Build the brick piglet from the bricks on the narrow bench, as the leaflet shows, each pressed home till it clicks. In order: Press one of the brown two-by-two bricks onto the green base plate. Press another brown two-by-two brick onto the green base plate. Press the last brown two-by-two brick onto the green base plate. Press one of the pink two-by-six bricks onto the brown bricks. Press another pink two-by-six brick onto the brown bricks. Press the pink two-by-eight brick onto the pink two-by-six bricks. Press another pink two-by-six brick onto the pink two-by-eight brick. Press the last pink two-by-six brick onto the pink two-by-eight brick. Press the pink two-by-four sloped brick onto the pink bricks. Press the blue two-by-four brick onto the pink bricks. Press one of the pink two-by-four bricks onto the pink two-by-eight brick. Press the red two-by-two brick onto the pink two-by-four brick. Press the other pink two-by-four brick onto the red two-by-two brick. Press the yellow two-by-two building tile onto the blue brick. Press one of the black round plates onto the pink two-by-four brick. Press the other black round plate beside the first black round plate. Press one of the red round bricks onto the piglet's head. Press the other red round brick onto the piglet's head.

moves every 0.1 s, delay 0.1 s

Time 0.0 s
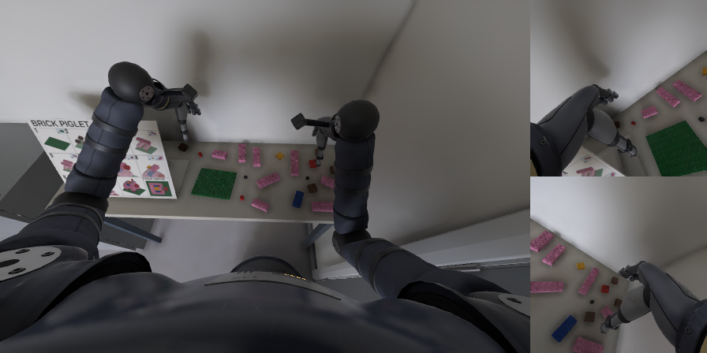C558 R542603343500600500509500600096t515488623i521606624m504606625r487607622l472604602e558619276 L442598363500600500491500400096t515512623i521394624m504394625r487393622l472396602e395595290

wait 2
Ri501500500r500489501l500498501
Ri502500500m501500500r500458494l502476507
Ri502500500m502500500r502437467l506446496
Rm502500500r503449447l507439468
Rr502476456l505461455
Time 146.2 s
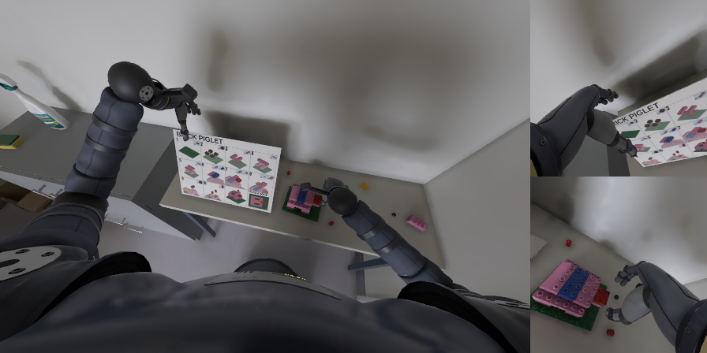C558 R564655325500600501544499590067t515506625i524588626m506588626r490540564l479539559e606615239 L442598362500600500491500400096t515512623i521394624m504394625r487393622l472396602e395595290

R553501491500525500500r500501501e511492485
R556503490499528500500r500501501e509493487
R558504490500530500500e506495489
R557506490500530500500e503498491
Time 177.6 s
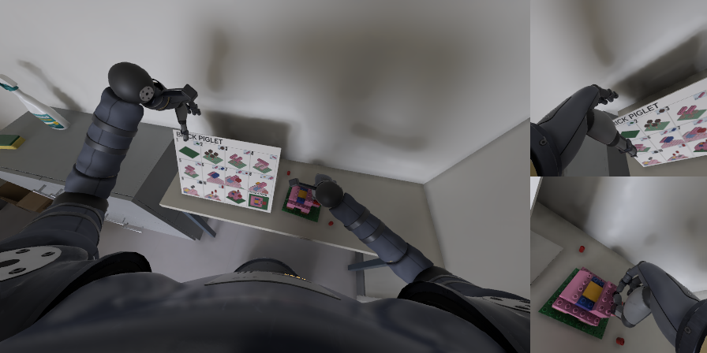C558 R551658331500600499534501594000t518535607i519554608m507544563r490543556l478542551e599617250 L442598362500600500491500400096t515512623i521394624m504394625r487393622l472396602e395595290

R500502500
R500502500
R500502500
hold
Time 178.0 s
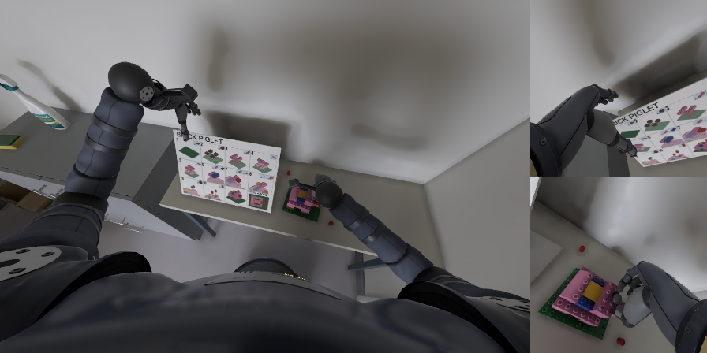C558 R551658331500600500534500594000t518535607i519554608m507544563r490543556l478542551e599617250 L442598362500600500491500400096t515512623i521394624m504394625r487393622l472396602e395595290

hold
R500501500t500503499i501496498
R500500500t500500501i500499500
Rt500498500i500502500
Rt500497500i499503500
Rt500495500i499505500
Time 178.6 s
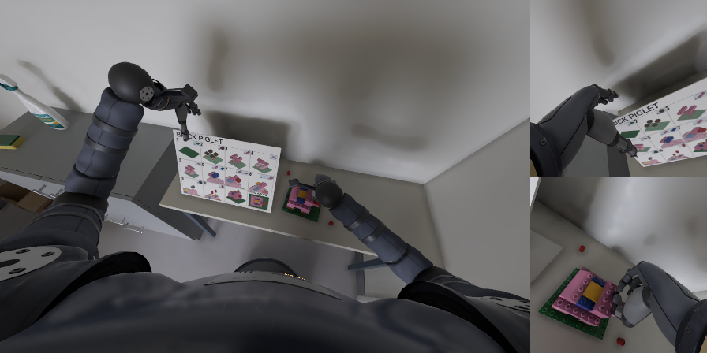C558 R551658331500600499534501594001t518533607i519556608m507544563r490543556l478542551e599617250 L442598362500600500491500400096t515512623i521394624m504394625r487393622l472396602e395595290

R500499500t500497500i499507500m500499505r500498503l500500502
R500495500t500499500m500499507r500498506l501498505
R500492500t500505500i501494500m500499510r500498510l501497508
R500494499i501494500
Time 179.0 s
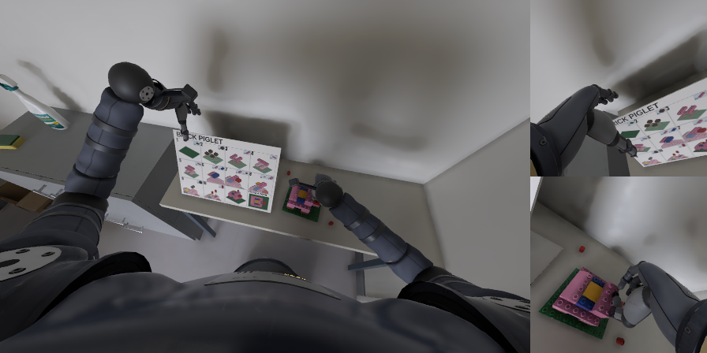C558 R551656331500600499534500594002t518533607i518558609m507543572r490540564l479539557e599617250 L442598362500600500491500400096t515512623i521394624m504394625r487393622l472396602e395595290

Rt500505499i501494499r500500504
Ri501494499
Rt500502500
R500503499
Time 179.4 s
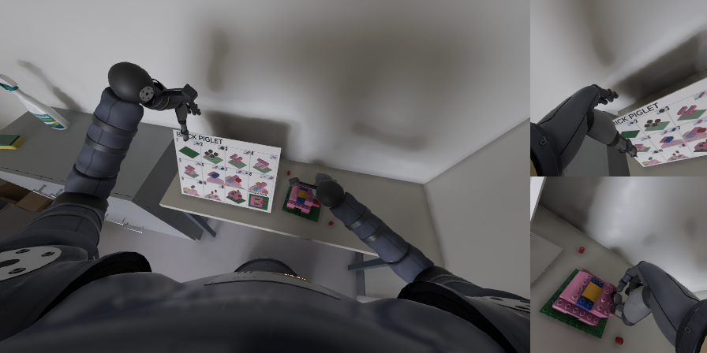C558 R551656331500600499534500594000t518537606i520551608m507543574r490540566l479539559e599617250 L442598362500600500491500400096t515512623i521394624m504394625r487393622l472396602e395595290

R500505499t500503500i500499500
R500505500t500504500
R500504500501500500500t500504500
R500504500t500505500
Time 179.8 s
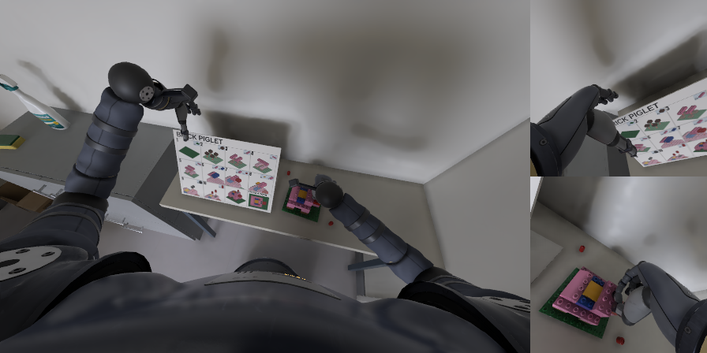C558 R551658331500600500534500594000t518540607i519551608m507543574r490540566l479539559e599618250 L442598362500600500491500400096t515512623i521394624m504394625r487393622l472396602e395595290

R501504499t500501499i500497499
R501505499t501504497i501495497m500500498r500500497l500500498
R501505499t501505496i501493496m500500497l501500497
R500504499m500500497r500500497
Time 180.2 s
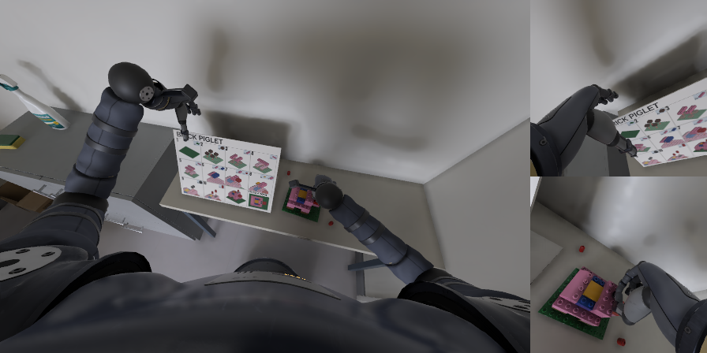C558 R551658331500600501534499594000t518540606i519551607m507543572r490540564l479539558e599618249 L442598362500600500491500400096t515512623i521394624m504394625r487393622l472396602e395595290

Rm500500497r500500497l501501497
Rm500500497r500500497
Rm500500497r500500497l500500498
R500502499m500500497r500501497l500500498
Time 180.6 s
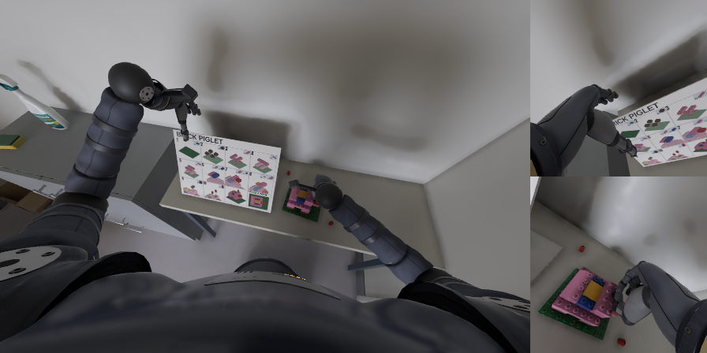C558 R551658331500600501534499594000t517540606i519550607m507543569r490540560l479540555e599618249 L442598362500600500491500400096t515512623i521394624m504394625r487393622l472396602e395595290

R500495499m500500497l500500498
R502488500500499500500
R515491501500495500500t500502498i500499498m500500501r500500501l500500501
R530501501500489500500t500496500i499508500m499500505r500500503l501499502
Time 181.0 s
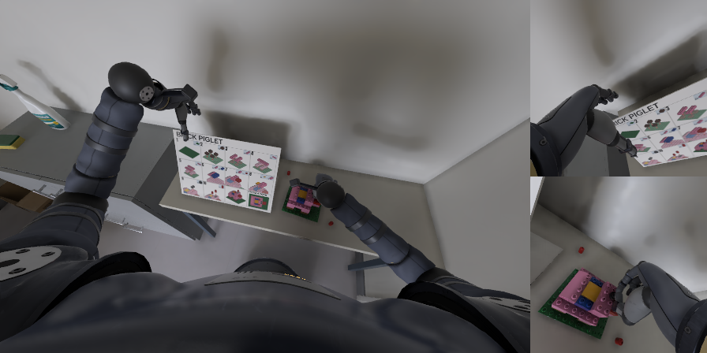C558 R553655331500600500531500595000t517540606i519550607m507543566r490541559l479540553e602616249 L442598362500600500491500400096t515512623i521394624m504394625r487393622l472396602e395595290

R539513501500482500500t500491501i498513501r500499504l500499505e544470486
R542523501500477500500t500491502i498512501e544464487
R539528501500475501500t500494501m500500502r500500502l500500503
R533530501500475501500t500497500m500500502r500500502
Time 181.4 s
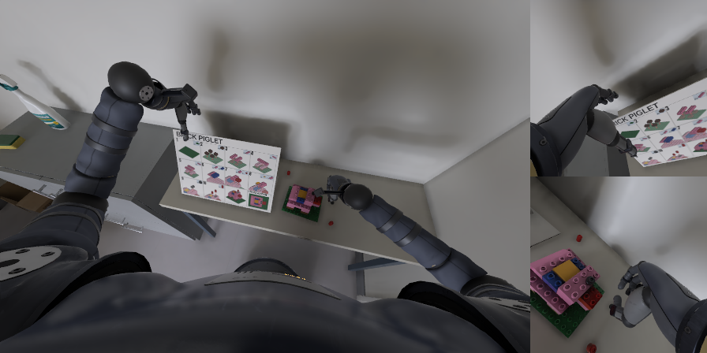C558 R570664331500600500501500600007t517531607i518563608m506543571r490540563l478539558e619602244 L442598362500600500491500400096t515512623i521394624m504394625r487393622l472396602e395595290

R525527501500479500500m500500502r500500502l501500502
R517522501500484500500m500500502r500500502
R509513500500491501500r500500502l500500501
R503505500
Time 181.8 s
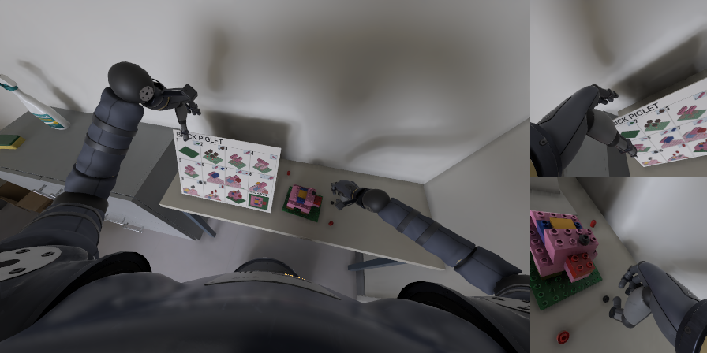C558 R578673331500600500476500597008t517530607i518564608m506543573r490540565l479539559e624596245 L442598362500600500491500400096t515512623i521394624m504394625r487393622l472396602e395595290

hold
hold
hold
R499510500
R499521500500500499500
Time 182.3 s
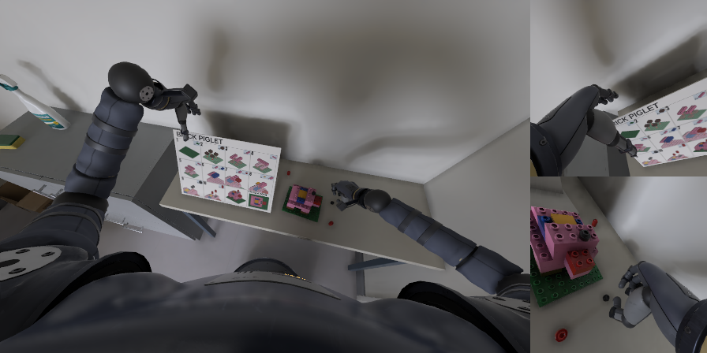C558 R578674332500600500476500597008t517530607i518564608m506543574r490540566l479539560e624596245 L442598362500600500491500400096t515512623i521394624m504394625r487393622l472396602e395595290

R499525500
R500521500
R500514500
R500507500
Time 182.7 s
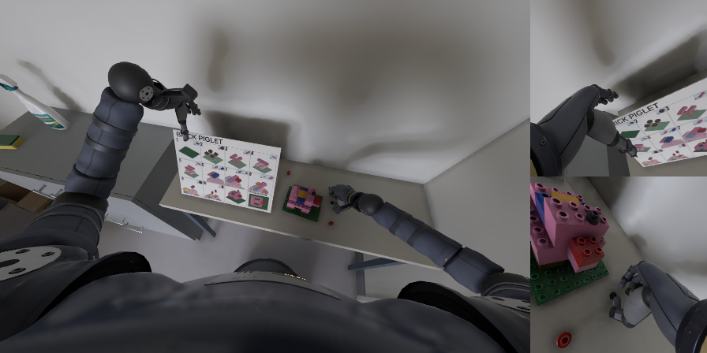C558 R578684332500600500476500597008t517530607i518564608m506543574r490540566l479539560e620601246 L442598362500600500491500400096t515512623i521394624m504394625r487393622l472396602e395595290

hold
hold
Rt500504500i500496500
Rt500505500i500495500
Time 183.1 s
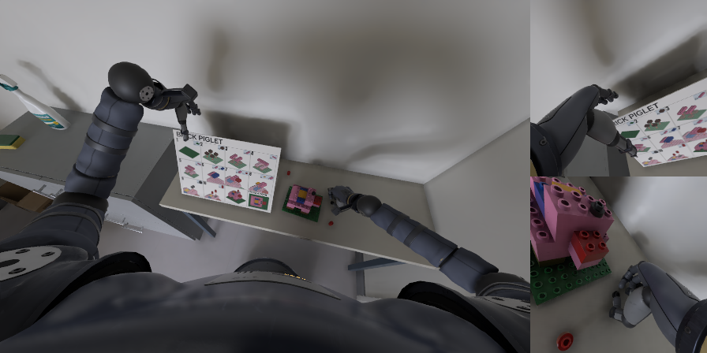C558 R578684332500600500476500597008t517530607i518564608m506543574r490540566l479539560e620601246 L442598362500600500491500400096t515512623i521394624m504394625r487393622l472396602e395595290

Ri501495500
Ri501495500
Rt500501500i501495500
Rt500501500i500495500
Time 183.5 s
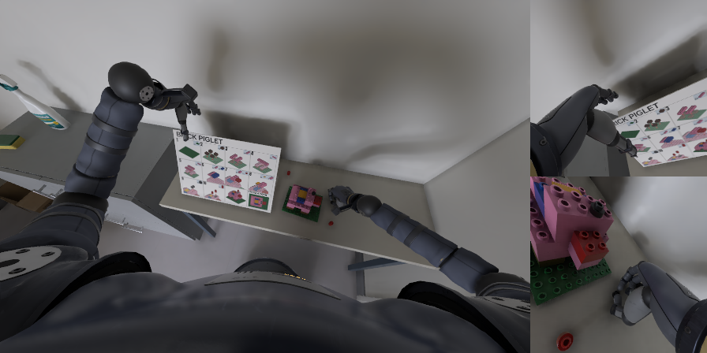C558 R578684332500600500476500597000t517535607i519557608m506543574r490540566l479539560e620601246 L442598362500600500491500400096t515512623i521394624m504394625r487393622l472396602e395595290

Rt500502500i500495500
Rt500503500i500495500
Rt500500499i500498499
R500501499t501503497i501496497m500500499r500500498l500501499
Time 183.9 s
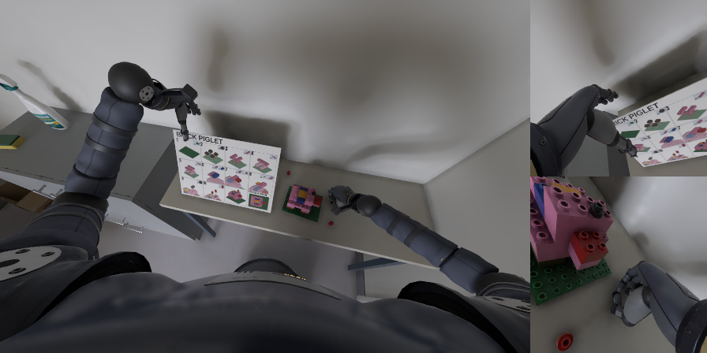C558 R578684332501600500476500597000t517535607i519554609m506543574r490540566l479539559e620601246 L442598362500600500491500400096t515512623i521394624m504394625r487393622l472396602e395595290

Rt501505496i501495496m500500497r500500497l501500497
Rl501501497
R500500500t500507497i501494497m500500497r500500497
Rm500500497r500500497l501500498
Rm500500497l500500498
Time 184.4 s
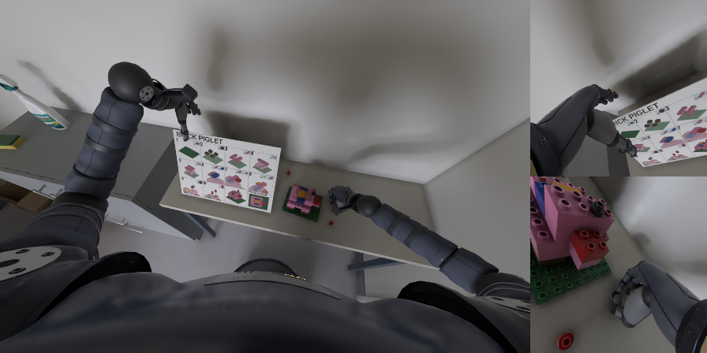C558 R578684332500600500476500597000t517535606i519554608m506543570r490540562l479540556e620601246 L442598362500600500491500400096t515512623i521394624m504394625r487393622l472396602e395595290

Rm500500497r500500497l500500498
R500497500
R500494500m500500497r500501497l500501498
R500489500
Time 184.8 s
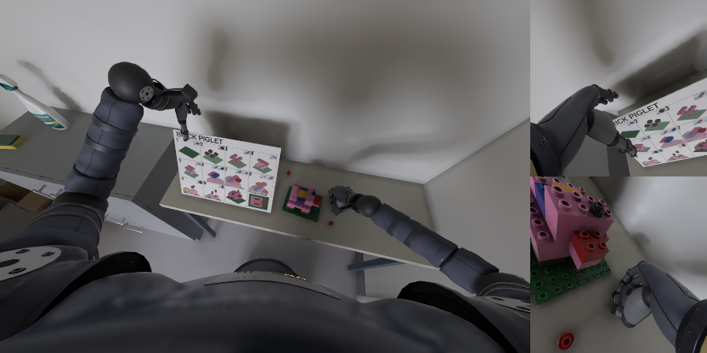C558 R578683332501600500476500597000t517535607i519554609m506543567r491540559l479540554e620601245 L442598362500600500491500400096t515512623i521394624m504394625r487393622l472396602e395595290

R499484500
R497476499500497500500t501506497m500501498r499501499l500501498
R494468499500493500500
R487463498500490500500
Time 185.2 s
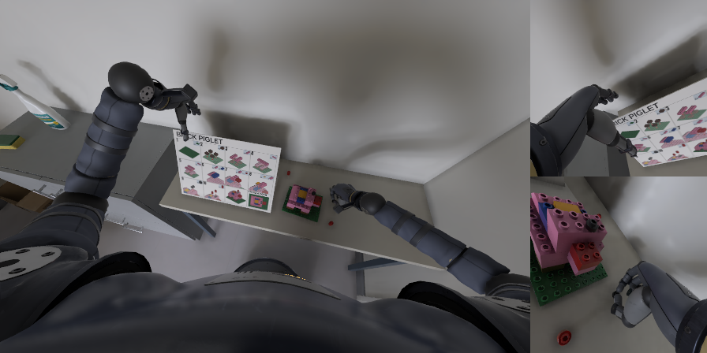C558 R576673331501600500472500596000t517535607i519554609m506544564r490541557l478541551e624596246 L442598362500600500491500400096t515512623i521394624m504394625r487393622l472396602e395595290

R479462497500488500500m500501499r500501499
R468464495500485500500
R461468494499483500500
R459477494499484501500
